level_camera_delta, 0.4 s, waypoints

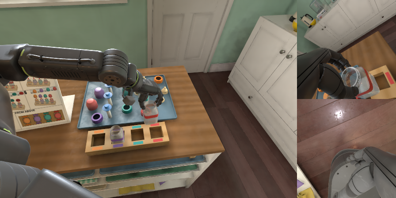R 273 963 -50, -46 56 69, 22 83 -52, 81, tips 13 -10 103, 18 89 104, 3 90 105, -11 90 102, -24 88 86. L 7 393 326, -1 100 0, -91 0 -41, 36, tips 13 -13 104, 21 -62 105, 5 -62 105, -9 -35 47, -18 -35 43. Base. Head 22 48. Camera 1365, 0 74 67, 100 0 0

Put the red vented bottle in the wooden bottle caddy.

R499499501500500499500t500500500i500500500 L528512488500508499485t502482497i499510498m500509498r500500500l500500500 B501500500 E501500
